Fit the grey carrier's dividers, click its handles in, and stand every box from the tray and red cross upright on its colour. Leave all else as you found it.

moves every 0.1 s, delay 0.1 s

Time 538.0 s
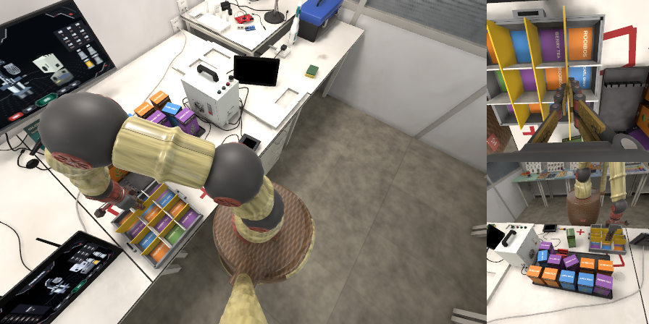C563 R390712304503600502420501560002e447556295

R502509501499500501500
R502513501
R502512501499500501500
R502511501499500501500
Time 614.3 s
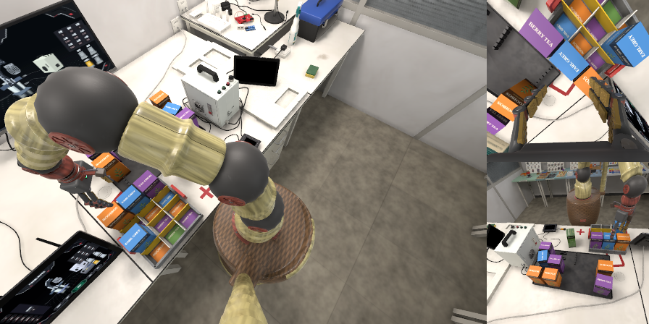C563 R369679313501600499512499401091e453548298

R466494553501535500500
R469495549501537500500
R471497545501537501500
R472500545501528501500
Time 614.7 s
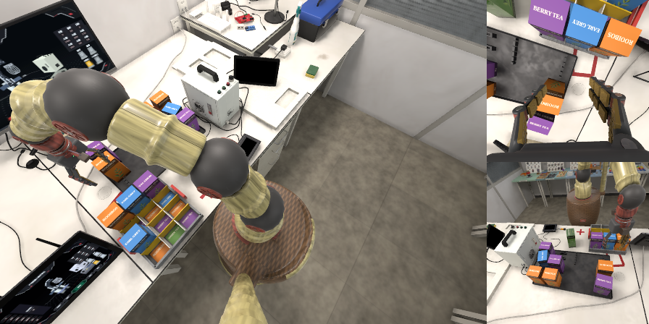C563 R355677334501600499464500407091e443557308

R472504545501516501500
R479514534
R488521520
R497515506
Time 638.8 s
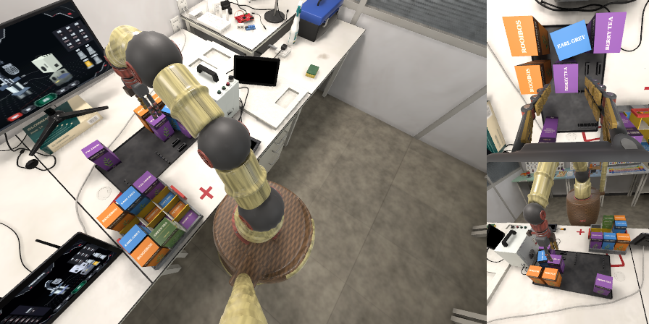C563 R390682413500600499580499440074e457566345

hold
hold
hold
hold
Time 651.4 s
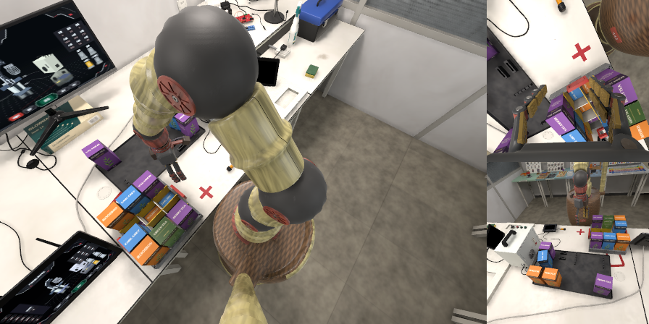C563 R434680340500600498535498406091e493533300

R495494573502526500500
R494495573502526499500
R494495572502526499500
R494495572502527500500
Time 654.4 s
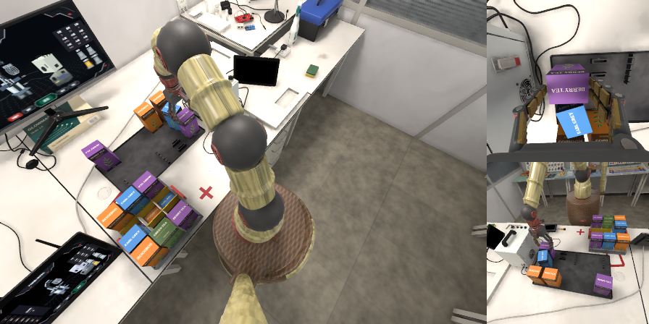C563 R425697419500600500440500420091e472563350

hold
R500498499
hold
hold
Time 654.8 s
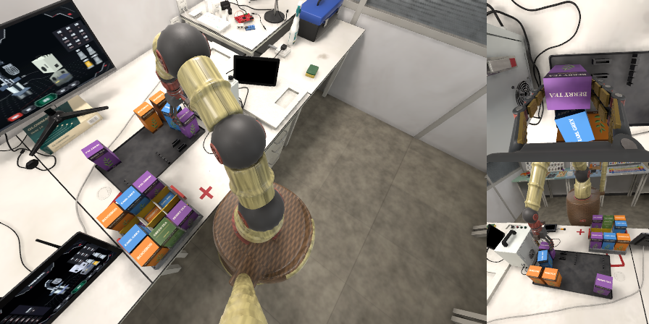C563 R425701419500600500440500420091e471565351

hold
R501497498
hold
hold
hold
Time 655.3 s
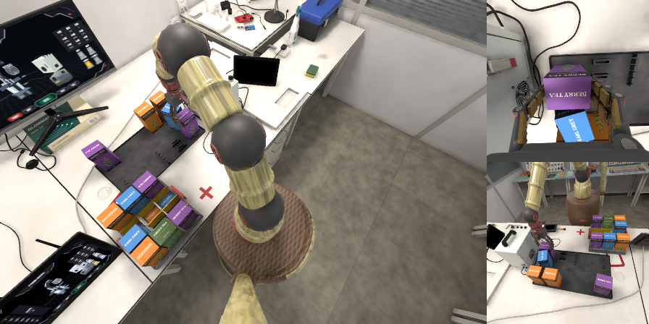C563 R425700419500600500440500420091e471565351

hold
R500498499500500500487
hold
hold
R501498498
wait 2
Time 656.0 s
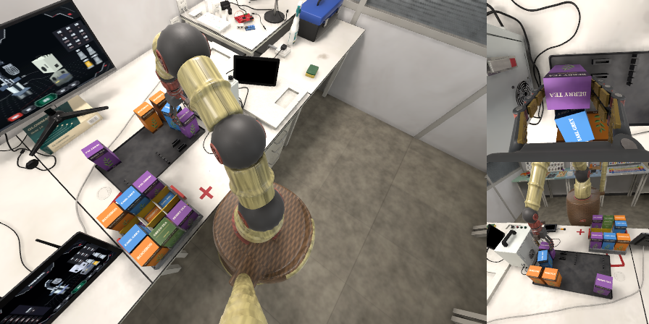C563 R425700419500600500440500420089e471565351

hold
hold
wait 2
R500484499
R501467499
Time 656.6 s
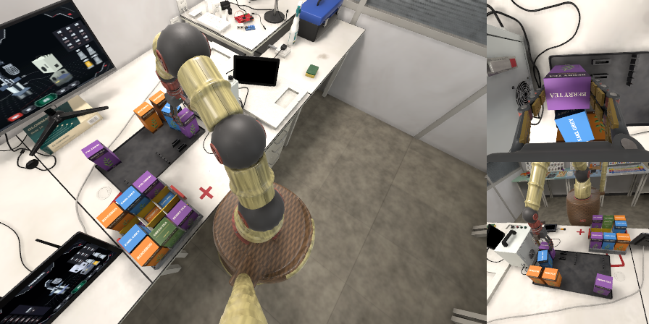C563 R425700419500600500440500420081e471565351

R500446499
R501436498
R500429499
R500431497
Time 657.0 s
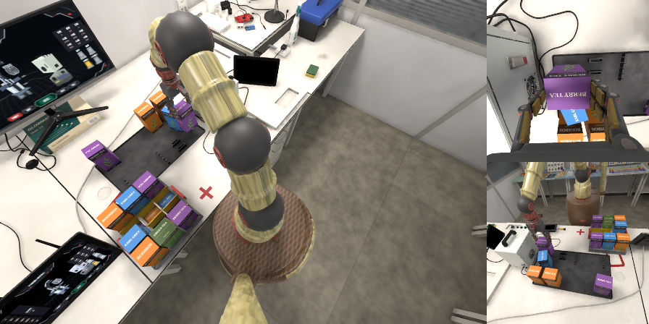C563 R425679419500600500440500420081e477553343

R497437490500498500500
R493446480500494500500
R490464468500482499500
R488480459500469499500
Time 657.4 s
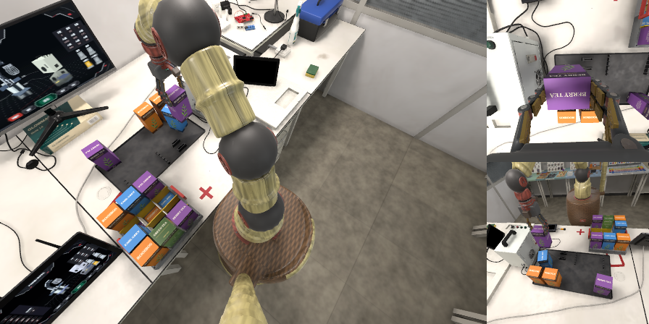C563 R424658415499600501443500418081e480545336

R485492450499461500500
R482494443499460500500
R481496438499461500500
R481496436500461500500
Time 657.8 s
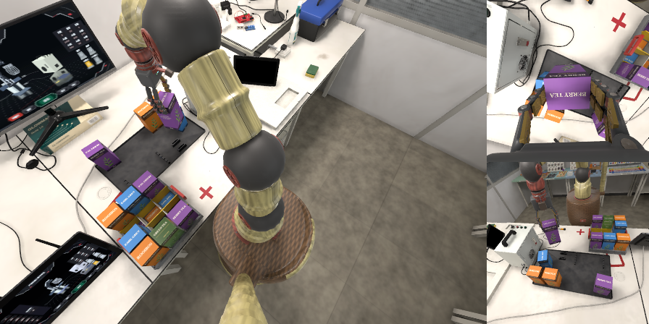C563 R417653393500600500495500400081e482538321

R481497435499461500500
R481498436499460500500
R481499437499460500500
R481499438499460500500
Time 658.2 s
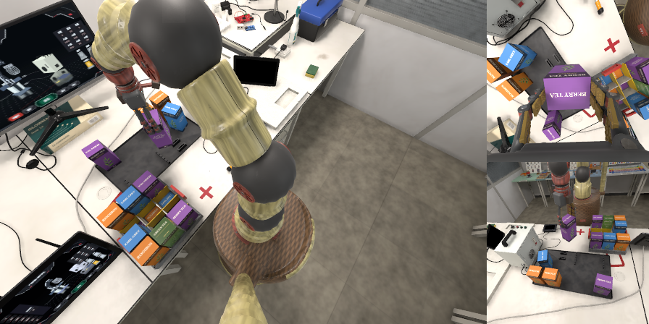C563 R411652371500600501543501410081e483535312

R481498437499460500500
R481498437499459500500
R482498437498459500500
R482498438498460500500
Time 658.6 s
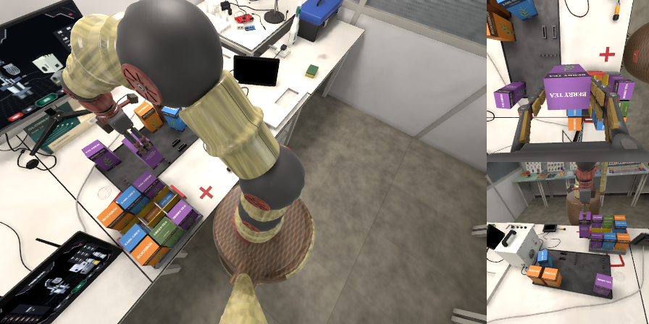C563 R402652343501600501589500455081e484532300

R482499438498460500500
R482499439499460500500
R483498443499460501500
R485498449499460501500
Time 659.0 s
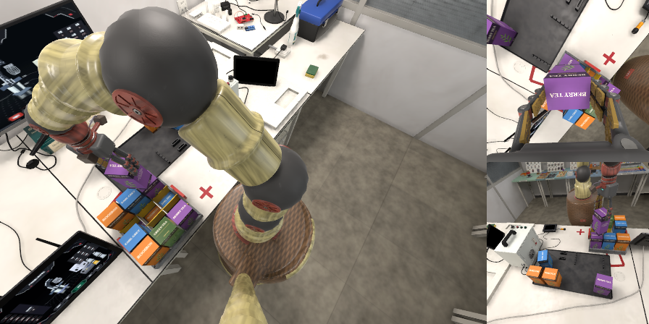C563 R395652321501600501600499503081e483532295

R487499456498459500500
R489499462499460500500
R489500465499462500500
R490502463499467500500
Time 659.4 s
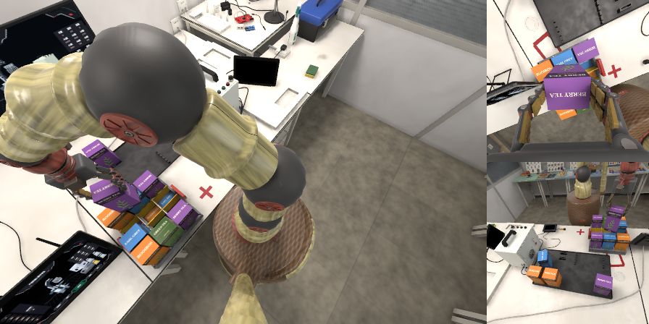C563 R390653302501600501582499557081e480532290

R488508456499480500500
R486515452499492501500
R491523467
R497525487
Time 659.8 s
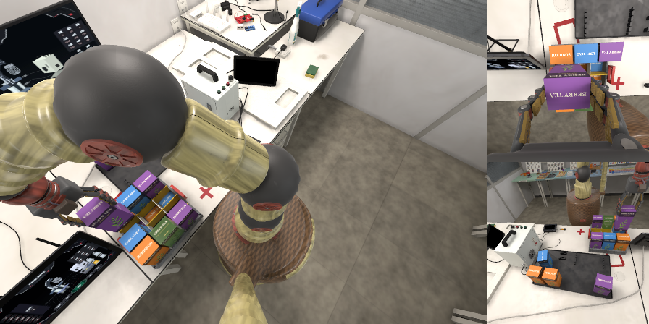C563 R384658282501600501560498580081e473535284

R502516501
R502504503
hold
hold
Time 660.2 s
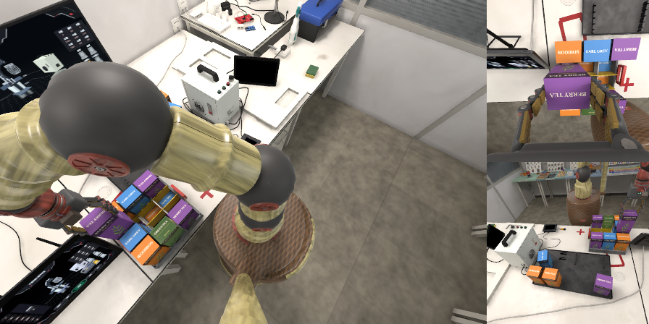C563 R384664282501600500560500580081e471537285

hold
hold
R502498502
R502498503
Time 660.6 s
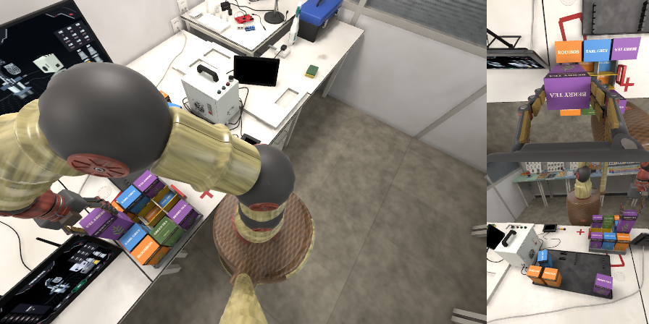C563 R383664281501600500560500580081e471537285

hold
hold
hold
R502510501
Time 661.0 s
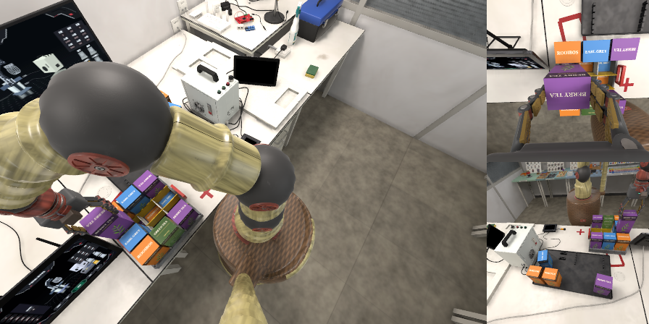C563 R383664282501600500560500580081e471537285

R503522502
R504533502
R501534501
R502532500
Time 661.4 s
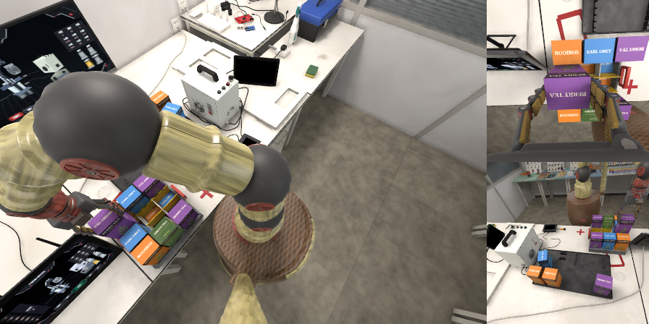C563 R384674282501600500560500580081e467539285

R502524500
R502512500
hold
hold
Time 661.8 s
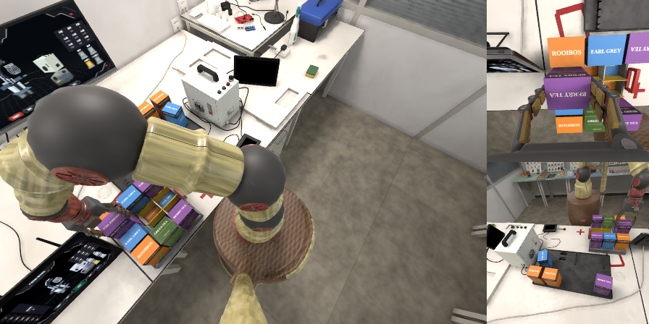C563 R384683282501600500560500580081e462543285

hold
hold
hold
R501500500
R501502499
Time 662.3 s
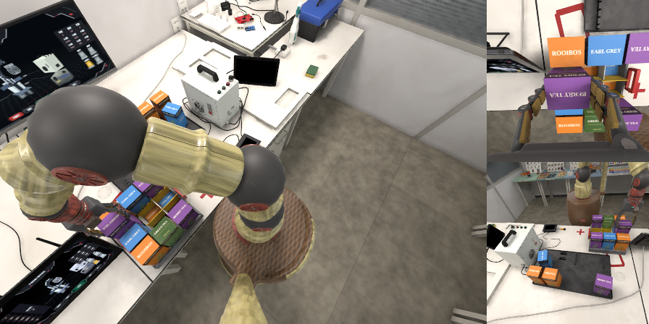C563 R384683282501600500560500580081e462544285

R501505499
R501507500
R502508501
R503509502
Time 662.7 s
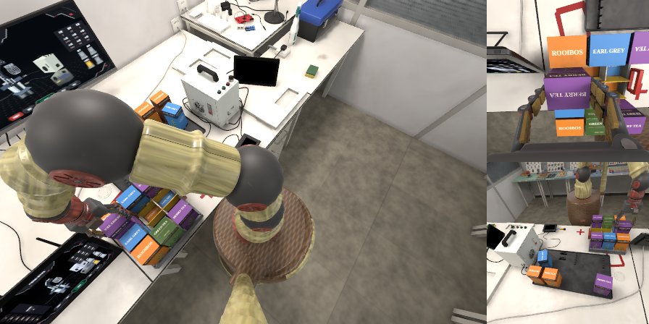C563 R384687282501600500560500580081e460545285

R503509502
R503511501
R502517500
R501522500
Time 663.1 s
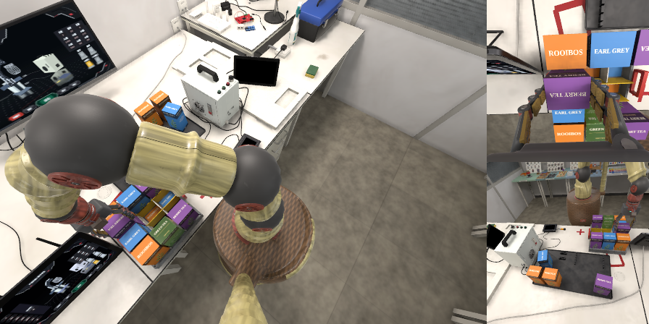C563 R384691282501600500560500580081e458547285

R500520500
R500514500
R501507500
R502502500
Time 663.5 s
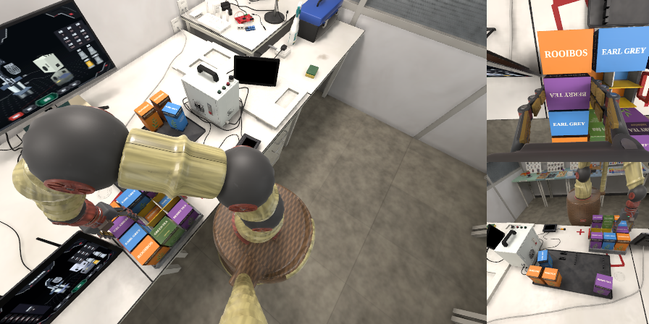C563 R384700282501600500560500580081e453551284

hold
hold
R502500500500500500510
hold
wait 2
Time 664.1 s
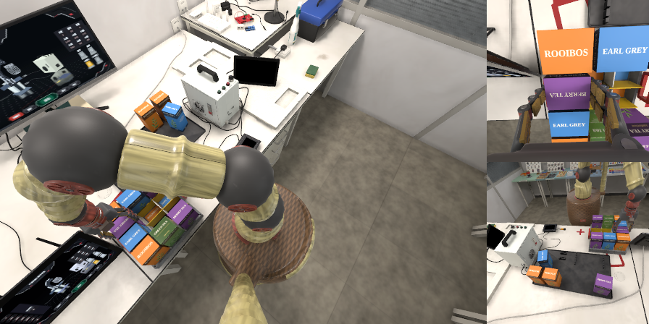C563 R384700282501600500560499580081e453551284

hold
hold
hold
hold
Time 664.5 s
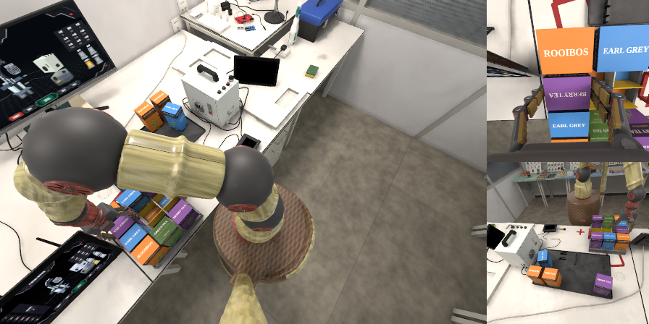C563 R384700282501600500560499580091e453551284

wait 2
R501484500
R502469501
R503452508
R505447517500501500500
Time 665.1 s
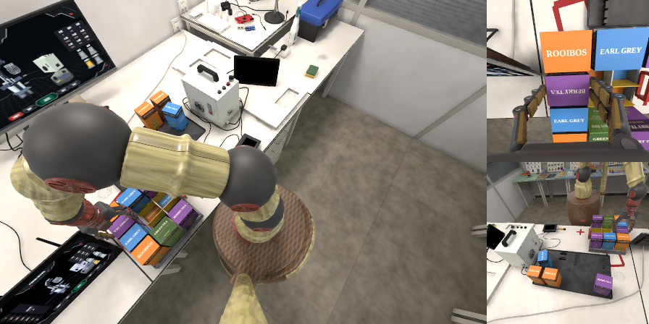C563 R385693283500600500560500580091e459546285

R506457533500507500500
R508476548500514499500
R510491560500517499500
R510496565500517499500
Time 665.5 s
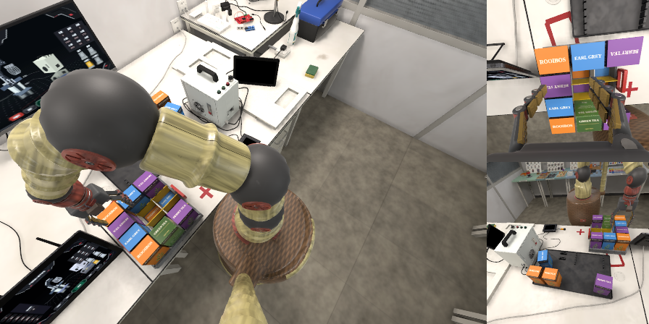C563 R386679294500600500567500574091e465541290

R512497567500517500500
R513497567501517500500
R513497567501516500500
R512497567501516499500
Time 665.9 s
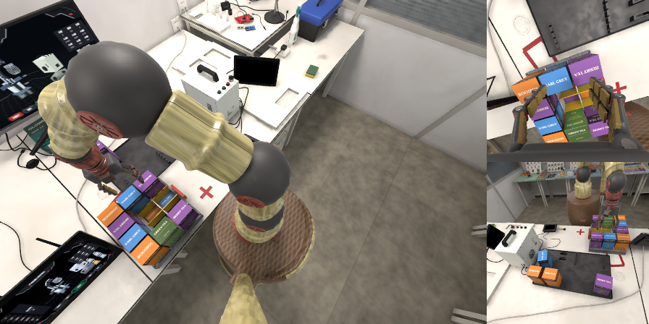C563 R390678323500600499584501554091e467541302

R512497568501516500500
R512498568502517500500
R512498568502517500500
R512497567501517500500
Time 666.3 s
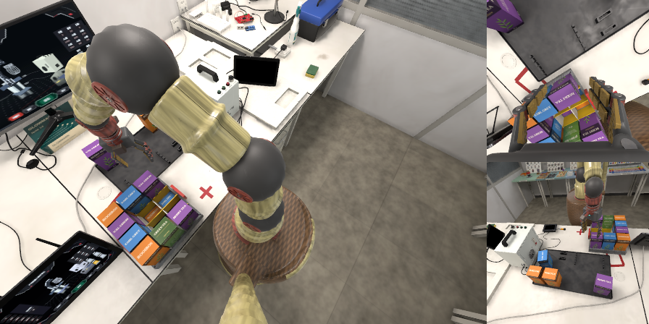C563 R394677347500600498593501536091e467543310

R513497567501516500500
R512497568501516500500
R512498568502516499500
R512498567502517499500
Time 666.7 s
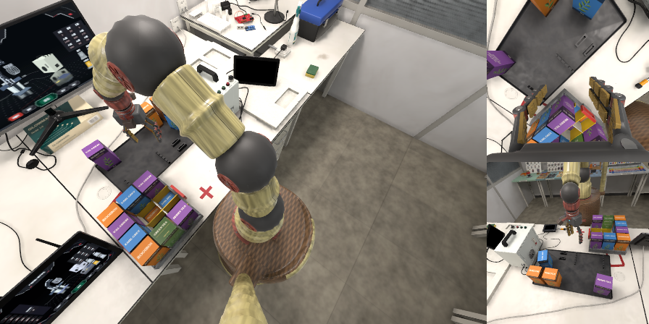C563 R398676377500600498599500511091e466548326

R512498566501517500500
R512497567501516500500
R512497567501516500500
R512498565501516500500
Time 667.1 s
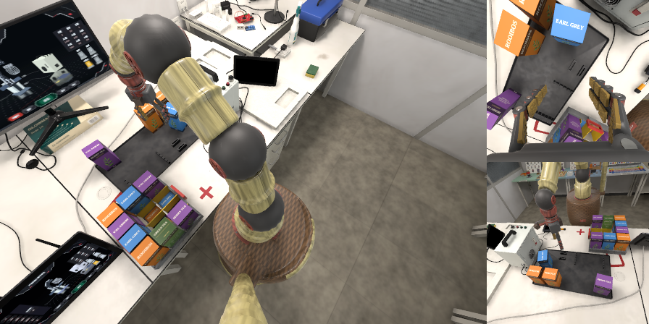C563 R402676401500600499600500490091e466554336

R511502560502516500500
R510507553502514500500
R507517534501509500500
R503524517
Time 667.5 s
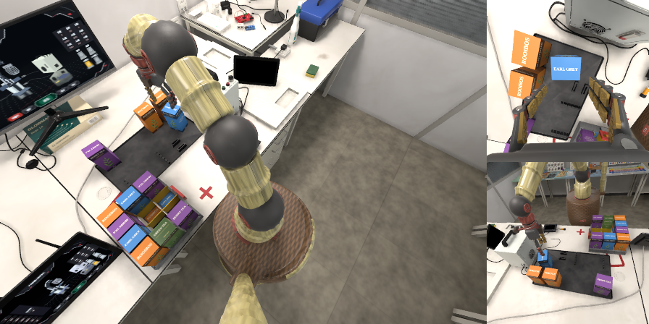C563 R406678427500600499594499467091e465566353

R501518503
R500506499
hold
hold
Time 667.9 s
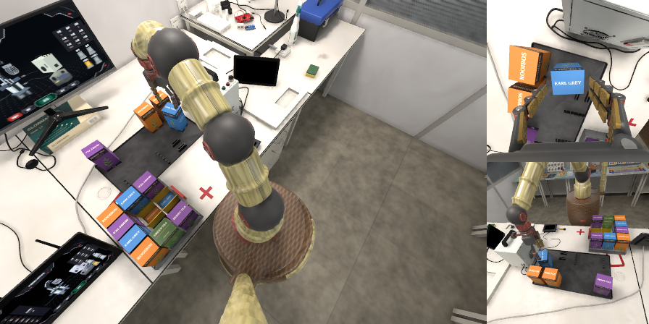C563 R407684430500600499594499466091e464569354

hold
hold
R500498498
R500498497
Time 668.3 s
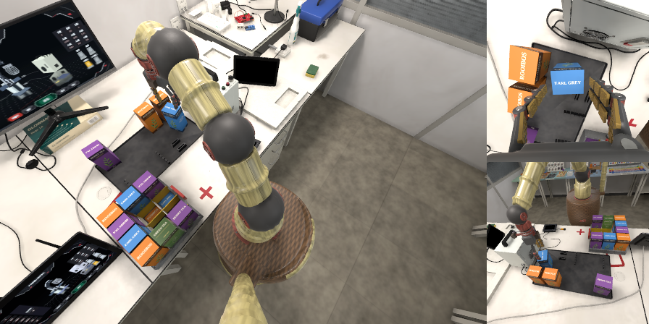C563 R406684430500600499594500466091e464569354

hold
R500498498
hold
hold
R500509498
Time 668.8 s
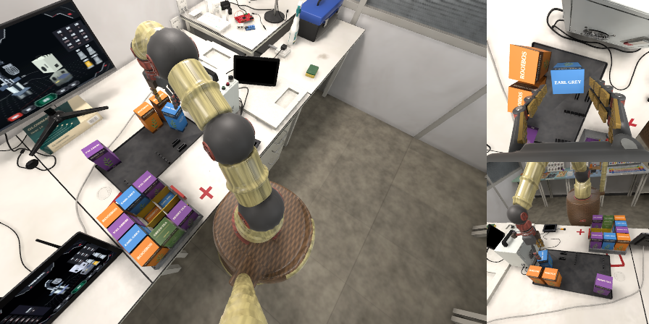C563 R406684429500600499594500466091e464569354

R500520498
R501529498
R500527499
R501525498
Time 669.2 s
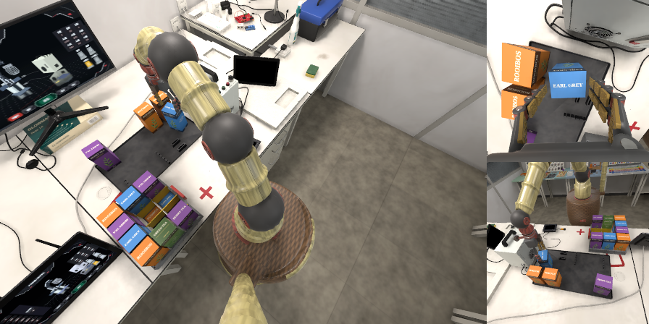C563 R406693429500600499594499466091e462574356

R501520498
R501511498
hold
R500497499
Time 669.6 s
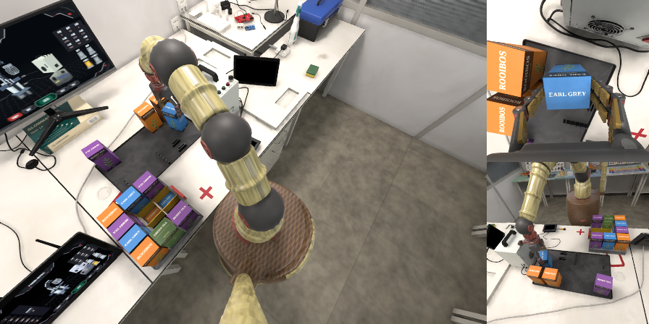C563 R406701429500600499594499466091e461577357

hold
hold
hold
hold
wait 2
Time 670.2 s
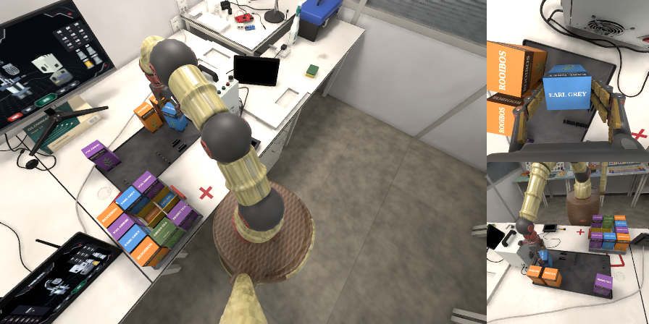C563 R406701429500600499594500466091e461577358

R501497499501500500487
hold
hold
R500498498
hold
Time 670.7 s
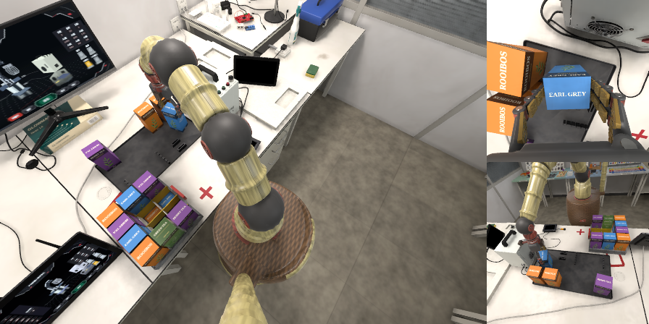C563 R406700429500600500594500466090e461576357

hold
hold
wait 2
R501499498500501500497
R501499498500501500497
